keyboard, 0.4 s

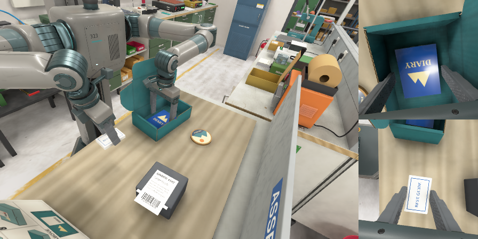R -172 453 426, 17 96 21, 77 0 -64, 51. L -13 534 649, 0 100 0, -77 0 64, 102. Base. Camera 584, 8 64 76, 99 -12 0

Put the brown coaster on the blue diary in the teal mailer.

R> x5 L> d55 r46 s25 q9 z22
